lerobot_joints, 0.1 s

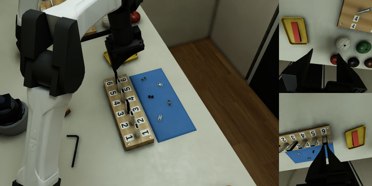R joints 48 38 59 79 93 48, 324 30 94, 8 2 -100, 0 100 2, 8. L joints 2 25 77 78 91 0, 398 293 109, 0 2 -100, 4 100 2, 75. Camera 233 -508 619, 19 61 -77, 94 -33 -2
{"right_j1.pos": 48.0, "right_j2.pos": 38.4, "right_j3.pos": 58.8, "right_j4.pos": 78.9, "right_j5.pos": 92.6, "right_j6.pos": 48.0, "right_grip.pos": 10, "left_j1.pos": 1.7, "left_j2.pos": 24.8, "left_j3.pos": 77.1, "left_j4.pos": 78.2, "left_j5.pos": 91.1, "left_j6.pos": -0.3, "left_grip.pos": 100}

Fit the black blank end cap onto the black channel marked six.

{"right_j1.pos": 48.0, "right_j2.pos": 38.4, "right_j3.pos": 58.8, "right_j4.pos": 78.0, "right_j5.pos": 93.4, "right_j6.pos": 48.0, "right_grip.pos": 10, "left_j1.pos": 1.7, "left_j2.pos": 24.8, "left_j3.pos": 77.1, "left_j4.pos": 78.2, "left_j5.pos": 91.1, "left_j6.pos": -0.3, "left_grip.pos": 100}
